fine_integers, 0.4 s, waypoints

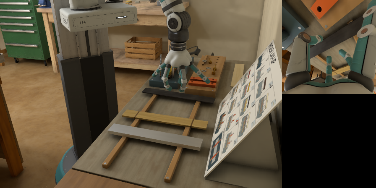R 520 219 32, 0 0 -100, 67 -74 0, 64, tips 0 -40 147, 112 -36 130, 24 33 146, -23 33 146, -113 -37 129. Camera 1382 -328 491, -82 37 -44, 43 90 -5
52048,21874,3160,-29282,-11342,17,6403,0,-3967,14669,11201,-3649,12997,2379,3259,14642,-2314,3266,14641,-11252,-3681,12885

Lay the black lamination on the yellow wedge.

52685,21571,1523,-29538,-10852,-61,6417,0,-3984,14672,11312,-3711,12882,2410,3320,14637,-2306,3263,14636,-11257,-3687,12877
